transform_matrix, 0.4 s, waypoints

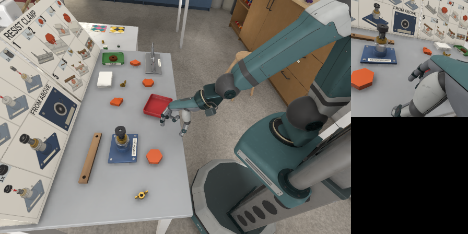R 302 367 50, -16 35 -92, 90 43 0, 41, tips 15 8 125, 15 85 126, 6 44 74. Base. Camera 27 618 539, 48 -45 -75, -58 -81 11
matrix: -0.398 0.903 -0.163 0.302 0.833 0.430 0.349 0.367 0.385 0.003 -0.923 0.050; gripper: 0.041; thumb: 0.015 0.008 0.125; index: 0.015 0.085 0.126; middle: 0.006 0.044 0.074
base: 0.000 0.000 0.000

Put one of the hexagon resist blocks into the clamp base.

matrix: -0.398 0.903 -0.163 0.300 0.833 0.430 0.349 0.368 0.385 0.003 -0.923 0.031
